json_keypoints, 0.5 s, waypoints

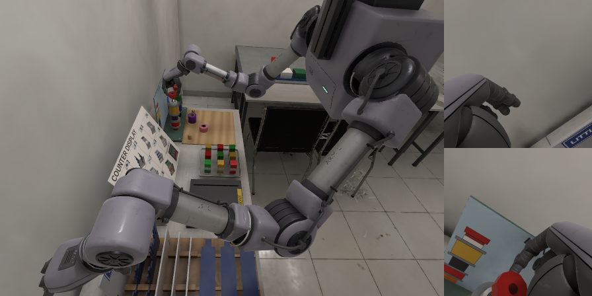R 588 -413 1060, 1 1 -100, 99 -13 1, 23, tips 15 20 124, 23 70 125, 5 45 63, -12 42 56, -28 39 51. L 615 441 1146, 0 -2 -100, -100 1 0, 96, tips 15 12 123, 26 -105 124, 5 -106 125, -16 -106 122, -40 -102 103. Base. Camera 402 605 1633, -7 -73 -68, -100 3 7
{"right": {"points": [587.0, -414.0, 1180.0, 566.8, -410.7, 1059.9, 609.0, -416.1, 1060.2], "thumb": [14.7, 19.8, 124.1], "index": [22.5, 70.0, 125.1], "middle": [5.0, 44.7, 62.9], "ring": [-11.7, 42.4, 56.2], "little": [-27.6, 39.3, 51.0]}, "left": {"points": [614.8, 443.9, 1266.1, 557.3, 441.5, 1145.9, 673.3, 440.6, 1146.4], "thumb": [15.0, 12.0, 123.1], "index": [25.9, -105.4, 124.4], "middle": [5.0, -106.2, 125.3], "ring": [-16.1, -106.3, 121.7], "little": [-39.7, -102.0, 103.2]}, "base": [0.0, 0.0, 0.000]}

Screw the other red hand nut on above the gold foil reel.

{"right": {"points": [585.4, -412.8, 1174.1, 572.9, -411.2, 1053.9, 599.8, -414.7, 1054.2], "thumb": [16.8, 32.5, 122.0], "index": [21.7, 58.5, 122.2], "middle": [5.0, 44.2, 63.5], "ring": [-11.5, 41.6, 56.8], "little": [-27.2, 39.0, 51.8]}, "left": {"points": [614.8, 444.0, 1266.1, 557.2, 441.6, 1145.9, 673.2, 440.7, 1146.4]}, "base": [0.1, -0.1, 0.000]}
